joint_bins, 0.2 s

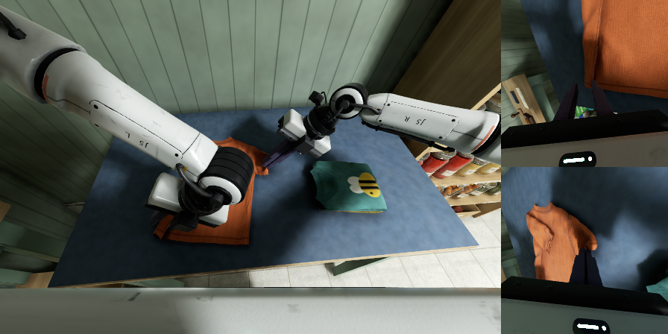R joints 74 41 -86 97 -83 56 59, 480 -51 31, 4 55 -83, -17 -82 -55, 2. L joints 105 10 -120 124 -82 97 103, 294 190 62, 4 62 -78, -6 -78 -62, 31. Torso joints 321. Base. Head 0 54. Camera 143 0 480, 58 0 -81, 0 -100 0

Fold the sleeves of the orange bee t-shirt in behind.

128 128 128 128 128 128 128 0 122 113 122 116 132 136 133 62 128 128 128 128 128 128
